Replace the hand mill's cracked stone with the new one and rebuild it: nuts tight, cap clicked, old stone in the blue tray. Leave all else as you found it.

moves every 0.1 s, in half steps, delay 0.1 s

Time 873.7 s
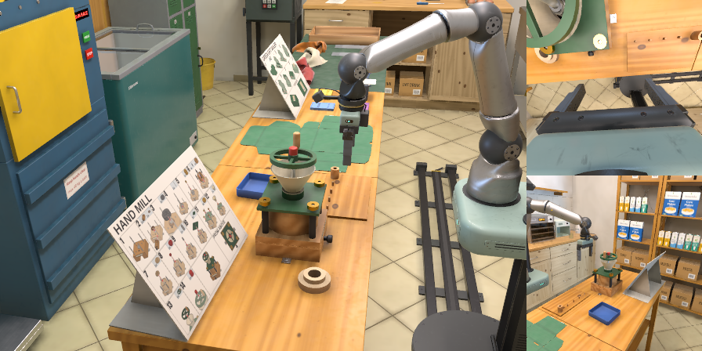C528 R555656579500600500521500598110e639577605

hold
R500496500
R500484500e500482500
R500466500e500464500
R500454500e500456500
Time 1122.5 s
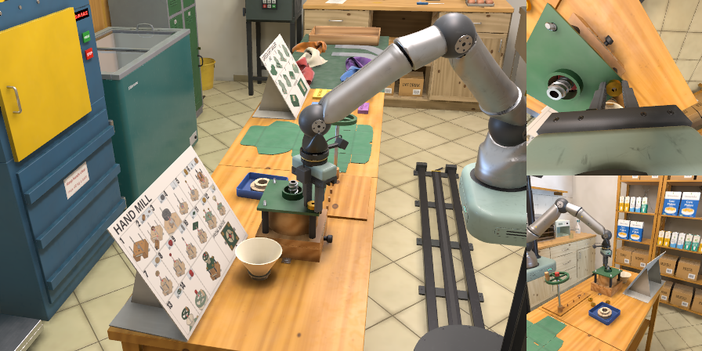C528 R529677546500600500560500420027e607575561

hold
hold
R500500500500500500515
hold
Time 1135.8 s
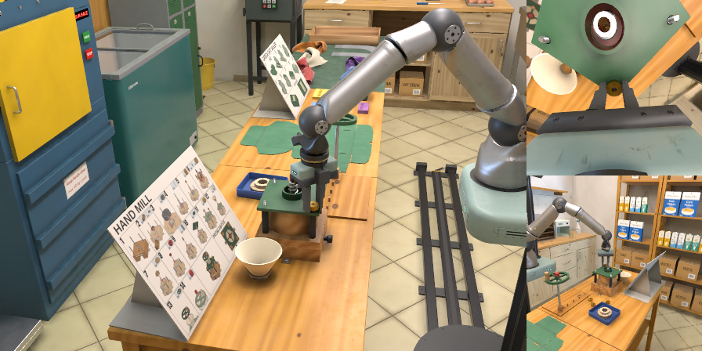C528 R529678546500600500590500544027e604574572

R500500500500606500500
R500500500500608500500
R500500500498608500500
R500500500498608500500
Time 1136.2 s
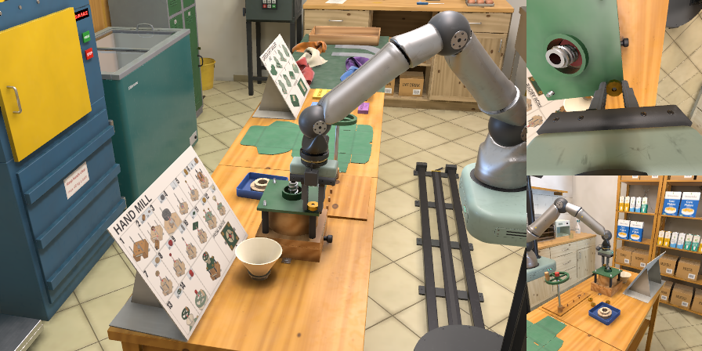C528 R529678546500600500594500465027e606574566

R500500500498608500500e506504479
R500500500498584500500
R500500500500542500500
R500500500500516500500
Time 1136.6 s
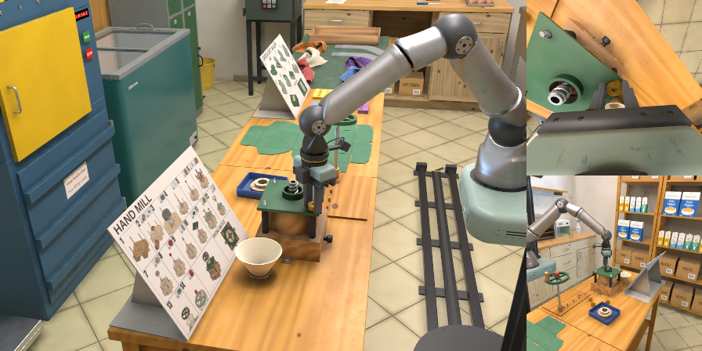C528 R529678546499600499553500415028e607575561

hold
hold
R500500500500504500514
hold
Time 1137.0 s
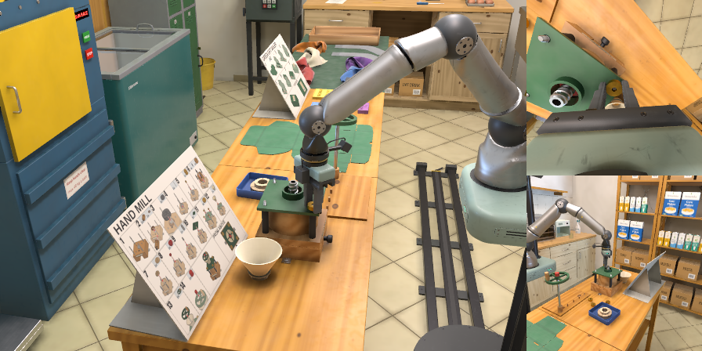C528 R529678546499600500551500414033e607575560

hold
hold
R500490500
R500474500
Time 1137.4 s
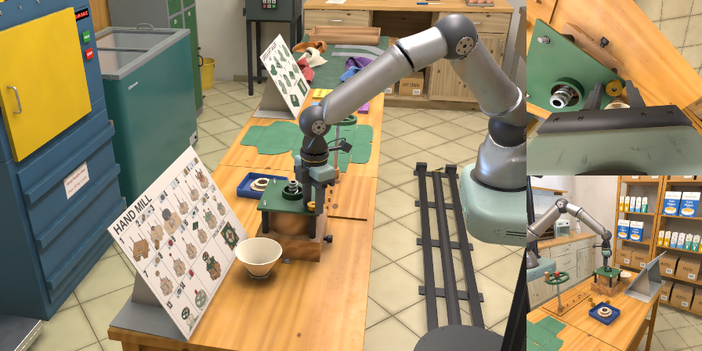C528 R529678546500600500550500413042e608575560

R502458504500496500500
R501448510500492500500
R500450522500480500500
R500462540500464498500
